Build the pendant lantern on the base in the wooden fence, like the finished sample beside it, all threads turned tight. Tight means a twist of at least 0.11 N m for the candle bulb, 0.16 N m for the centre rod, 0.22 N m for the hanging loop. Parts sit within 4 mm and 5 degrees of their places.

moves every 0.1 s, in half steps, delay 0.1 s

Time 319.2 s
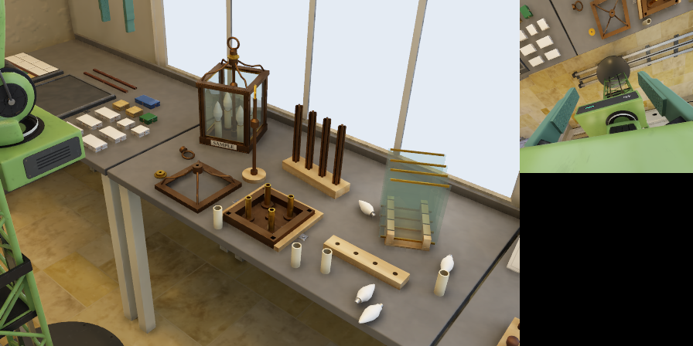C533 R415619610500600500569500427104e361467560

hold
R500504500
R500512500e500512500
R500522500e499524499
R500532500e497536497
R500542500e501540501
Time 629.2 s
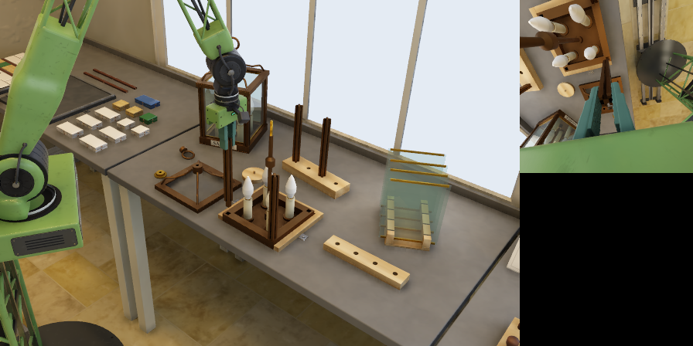C533 R485699584500600500434500425018e432533569

hold
hold
hold
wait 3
R500502500
R499504499
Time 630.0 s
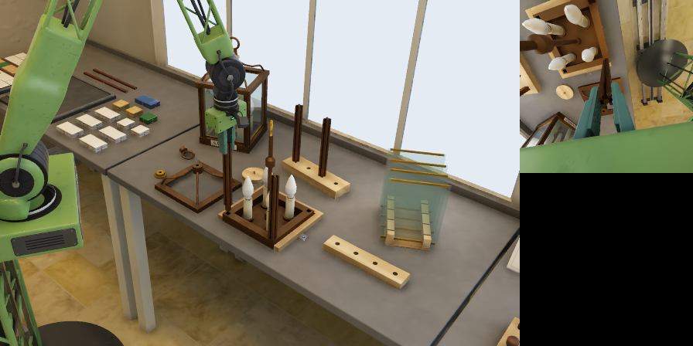C533 R485701583500600500434500425018e434534569

R499508499
R500508500
R503510500
R500510500
R499510499
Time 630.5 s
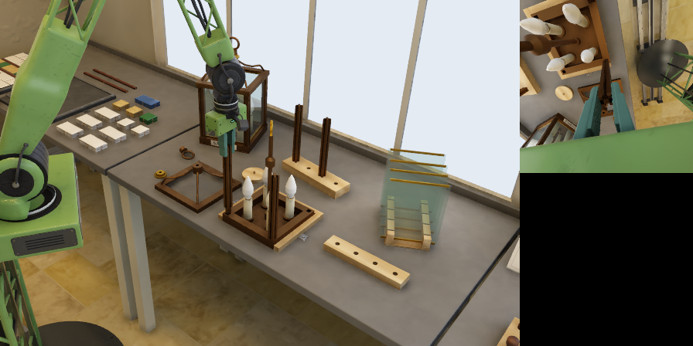C533 R485703583500600500434500425018e436535569

R500508500
R500506500
hold
hold
hold
R500508500
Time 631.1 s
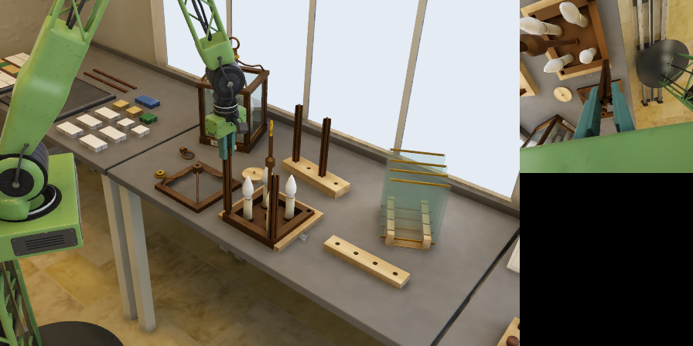C533 R485705583500600500434500425018e438537570

R500514500
R501516501
R500512500
hold
R500502500500500500512
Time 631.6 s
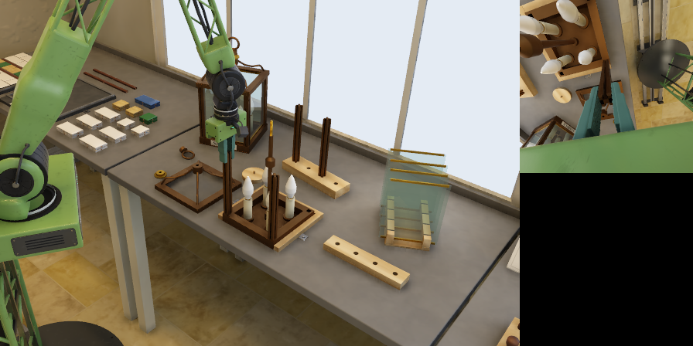C533 R485708583500600500434500425018e441538571

hold
hold
hold
hold
hold
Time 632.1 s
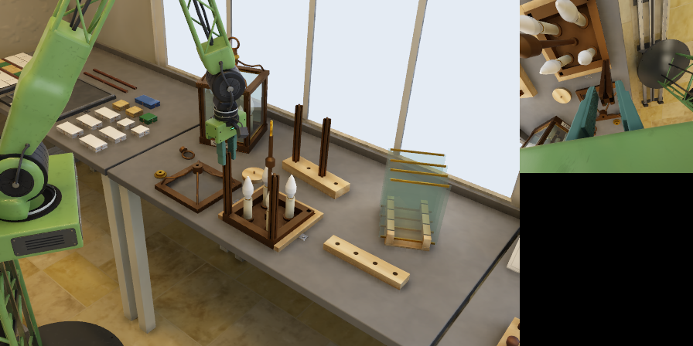C533 R485708583500600500434500425030e441538571

hold
hold
hold
hold
R500478500
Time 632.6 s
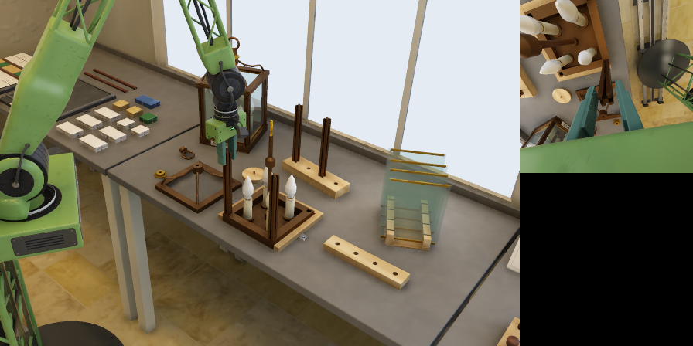C533 R485708583500600500434500425030e441538571

R501456501500502500506
R508436506
R525434517
R556446538500502500500
R587466558500504500500
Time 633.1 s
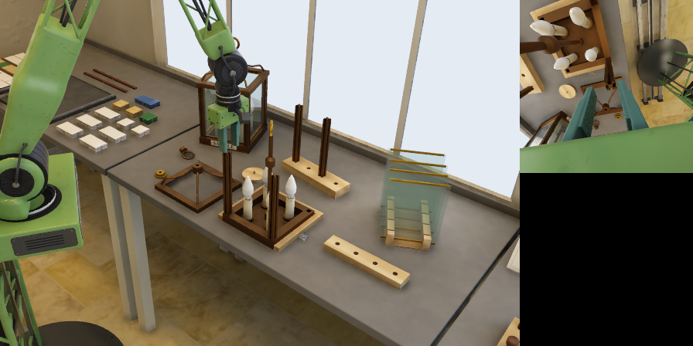C533 R487696585500600500433500426036e431533568

R606486573500504500500
R610492577500506500500
R612494579500506500500
R614496579500506500500
R613496577
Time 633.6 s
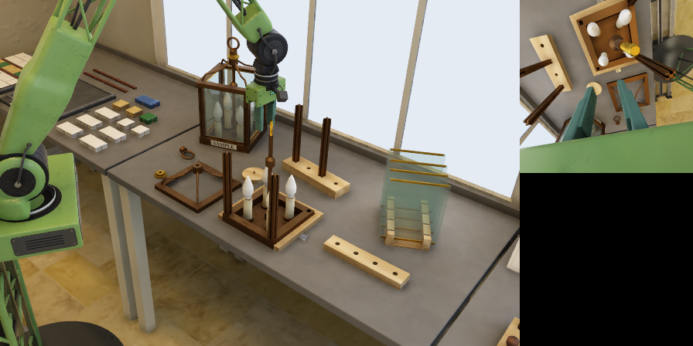C533 R514691603500600500430500429036e442540577

R612496576501504499500
R613498577501506499500
R612502576501506499500
R606510573500506497500
R594520565
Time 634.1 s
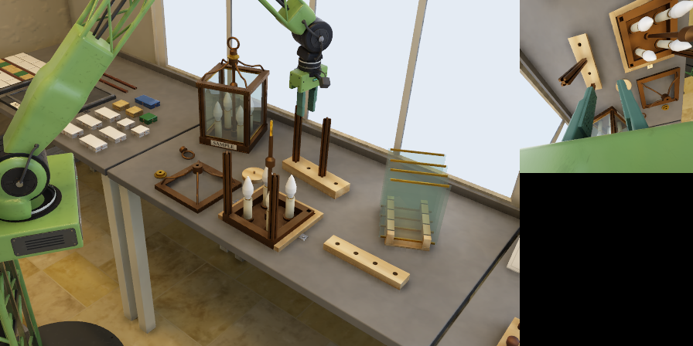C533 R544690623499600500426499432036e460555589

R566530545501502499500
R538532525501502499500
R515520507
hold
R499502499
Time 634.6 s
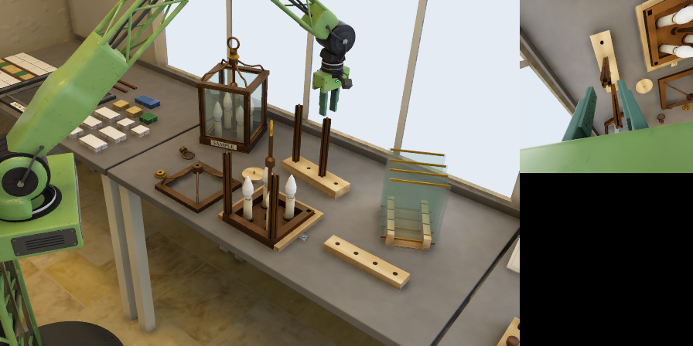C533 R560696634500600500425500434036e472568596

hold
hold
hold
hold
R500518500
R500536500500502500500
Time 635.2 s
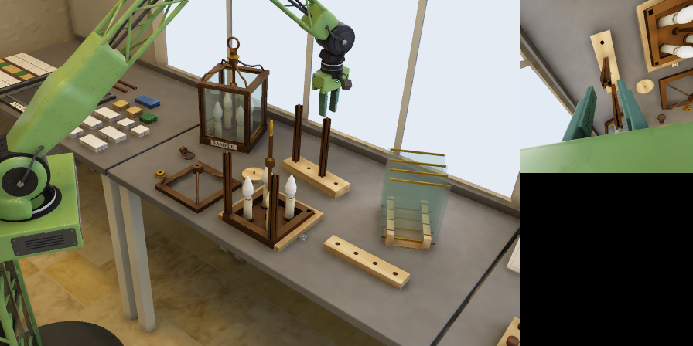C533 R560696634500600500425500434036e472568596

R501548501
R500548500
R500538500
R500528500
hold
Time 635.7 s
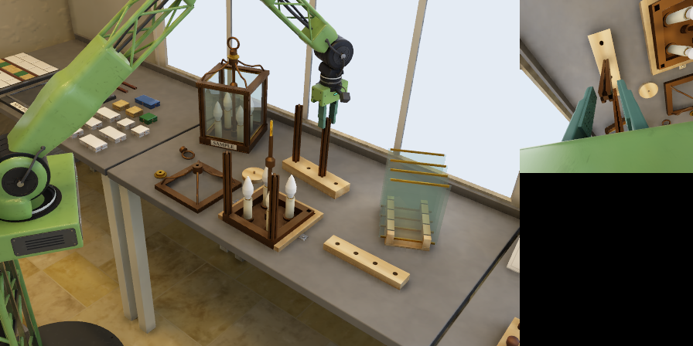C533 R560707634500600500424500435036e476572598

R500504500
hold
R500500500500500500477
hold
hold
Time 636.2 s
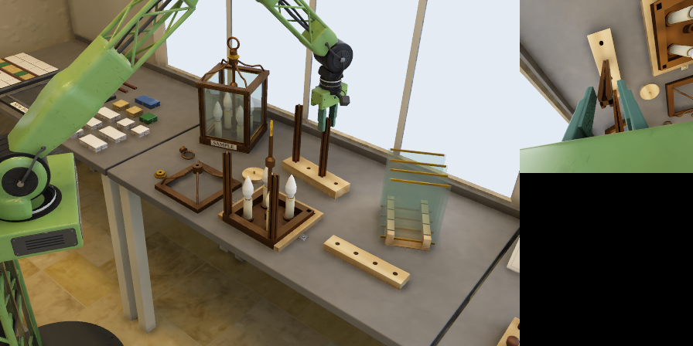C533 R559709634500600500424500435033e476573598

hold
hold
hold
R500500500500500500494
hold
hold
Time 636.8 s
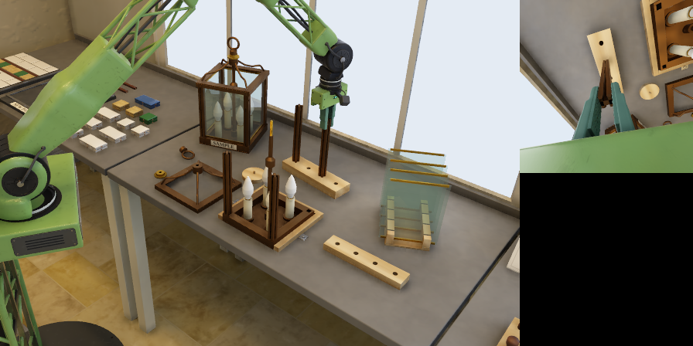C533 R559709634500600500424500435018e476573598

hold
hold
R500482500
R501462499
R499442493
R495438483
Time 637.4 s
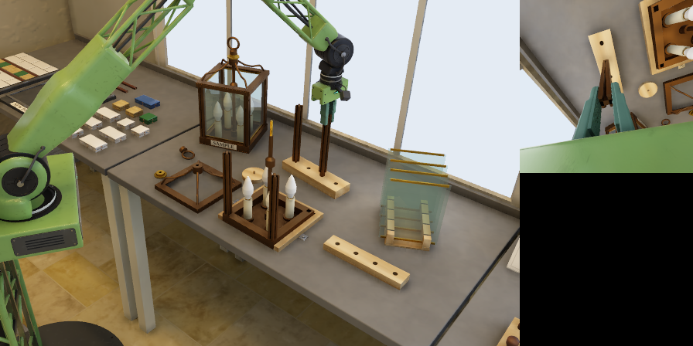C533 R560703633500600500424500435018e475571597

R487448457500496500500
R479466429500494500500
R472484405500492500500
R465494389500492500500
R464498382500490500500
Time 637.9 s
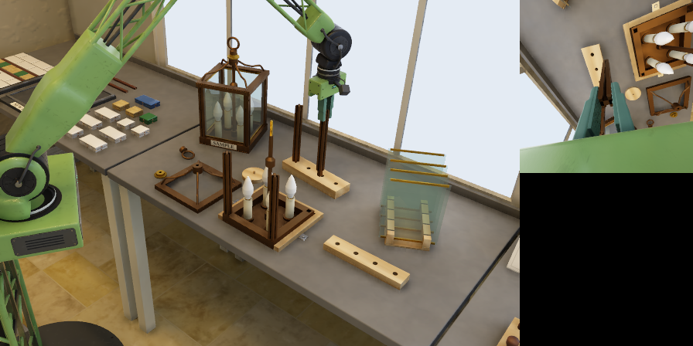C533 R554694616501600500428501431018e468561587

R463502383499490501500
R467512393499492501500
R472524410500494500500
R483532442500496500500
R492532472
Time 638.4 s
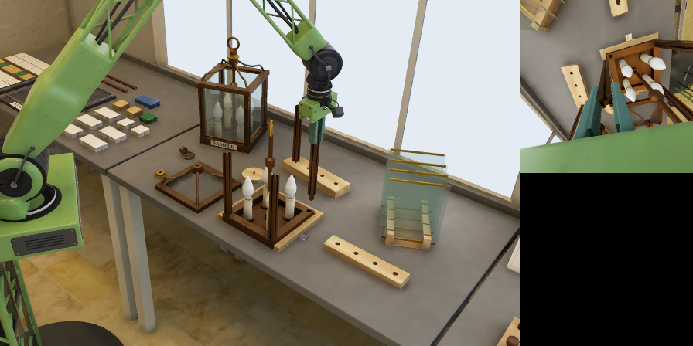C533 R545697589501600501433501426018e464554571

R497520491499498501500
hold
R500498500
hold
R500500500
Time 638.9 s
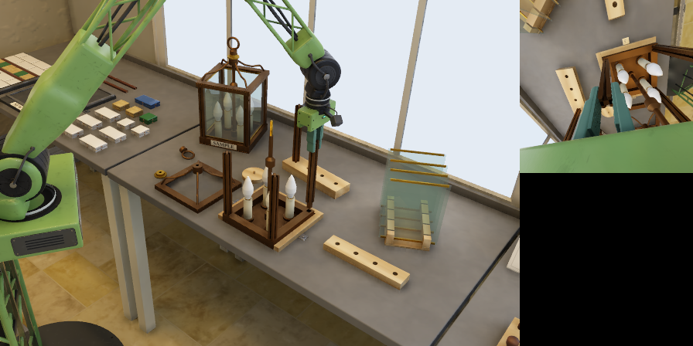C533 R545701587500600500434500425018e465555570

hold
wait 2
R500502500
R499504501
R499508501
R499508501
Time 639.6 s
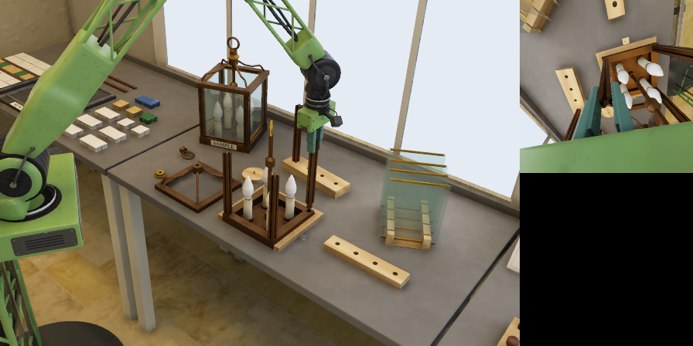C533 R545702587500600500434500425018e466555570

R500510500
R500510500
R500510500
R500510500
hold
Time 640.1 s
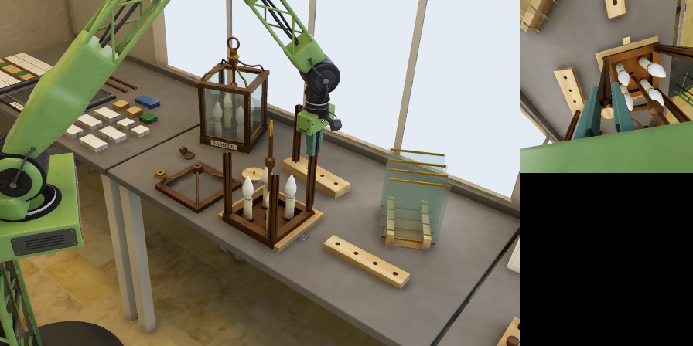C533 R545704587500600500433500425018e467556570

R500504500
hold
hold
hold
R500506500
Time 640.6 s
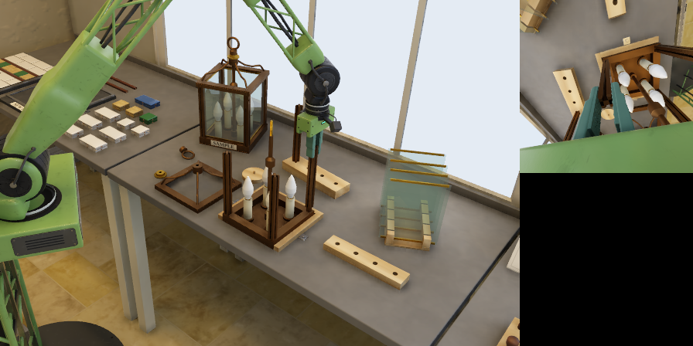C533 R545705587500600500434500425018e468557570

R500512500
R500516500
R499512501
R500506500
R500502500500500500512
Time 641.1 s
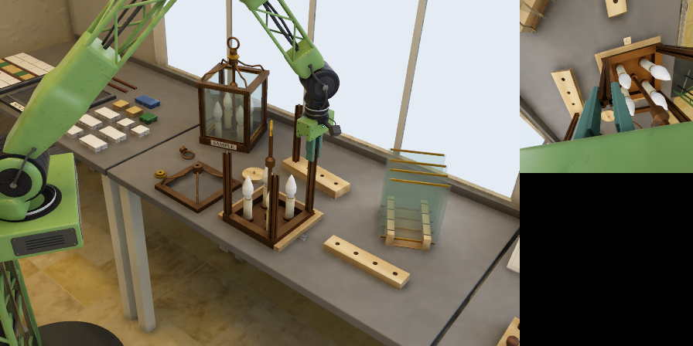C533 R545708587500600500433500425018e469558571

hold
hold
hold
hold
hold
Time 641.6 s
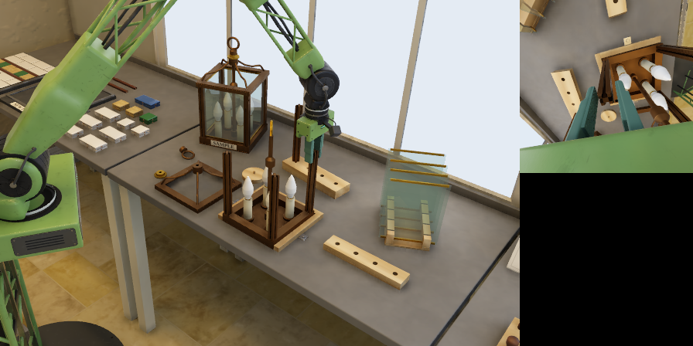C533 R545709587500600500434500425030e470558571

hold
hold
hold
hold
R500480500
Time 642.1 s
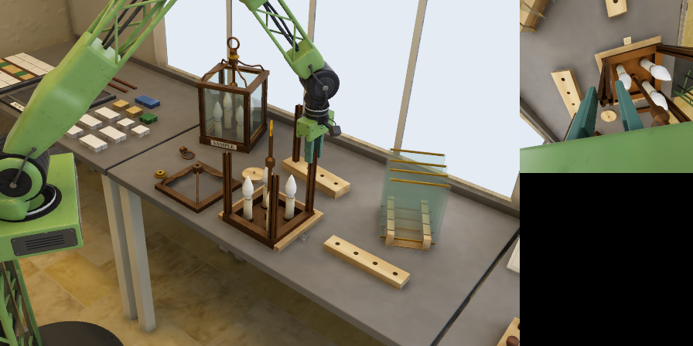C533 R545709587500600500434500425030e470558571

R500458503500500500506
R497442508
R498442521500502500500
R498448555
R493458590500504500500
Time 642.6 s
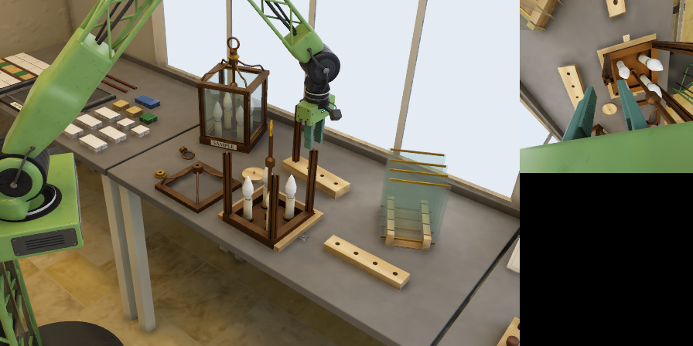C533 R544696590501600500433500426036e464553571

R491474617500506500500
R491482626500506500500
R490490629500506500500
R492494630501506501500
R490496629501506501500
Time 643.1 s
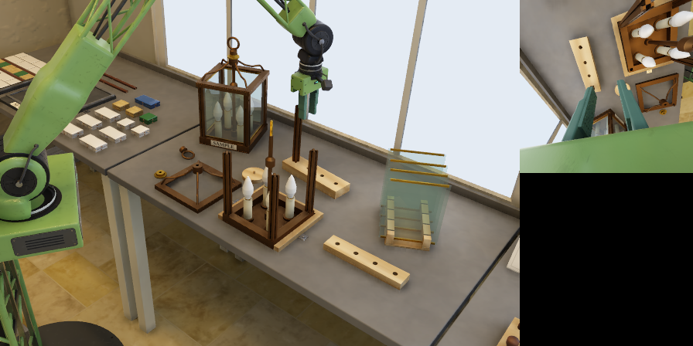C533 R542690622500600500429500429036e459554586

R489500627500506500500
R489510621500506500500
R491520606500506500500
R496528571
R498528538501502499500
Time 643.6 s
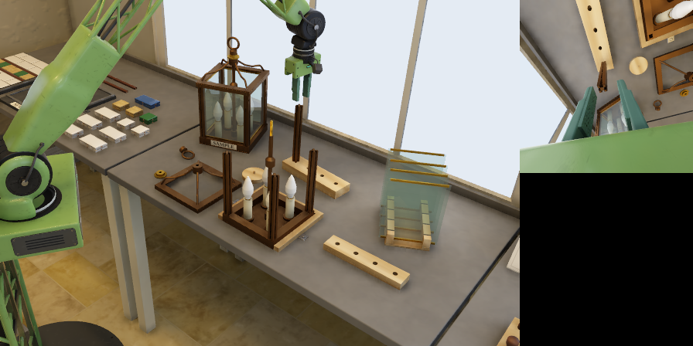C533 R540693653500600499425499433036e459561605

R500518514
R499508504
hold
hold
hold
hold
